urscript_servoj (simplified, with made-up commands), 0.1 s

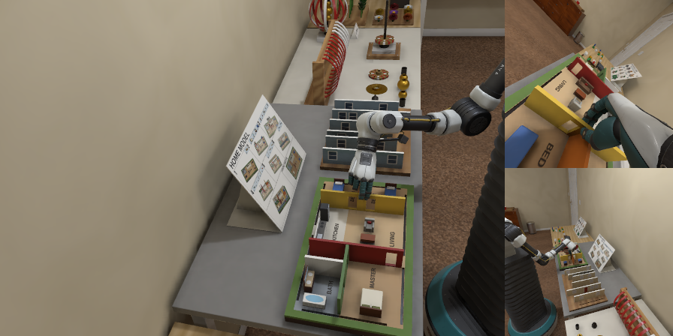R joints 24 4 84 39 -79 -60, 549 -155 98, 16 6 -99, 50 85 13, 2, tips 17 38 124, 24 56 125, 7 56 125, -10 40 61, -21 39 55. Torso joints 449. Base. Camera 1051 784 1078, -13 -77 -62, -96 26 -12
servoj([0.4139, 0.0748, 1.4621, 0.6837, -1.3782, -1.0397])
rq_move(248)
set_thumb([0.017, 0.038, 0.124])
set_index([0.024, 0.056, 0.125])
set_middle([0.007, 0.056, 0.125])
set_ring([-0.010, 0.040, 0.061])
set_little([-0.021, 0.039, 0.055])
set_torso([0.449])
set_base([0.000, 0.000, 0.0000])

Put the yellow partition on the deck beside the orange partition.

servoj([0.4138, 0.0736, 1.4593, 0.6810, -1.3757, -1.0410])
rq_move(255)
set_thumb([0.018, 0.043, 0.122])
set_index([0.023, 0.053, 0.124])
set_middle([0.006, 0.053, 0.124])
set_ring([-0.010, 0.040, 0.060])
set_little([-0.020, 0.039, 0.055])
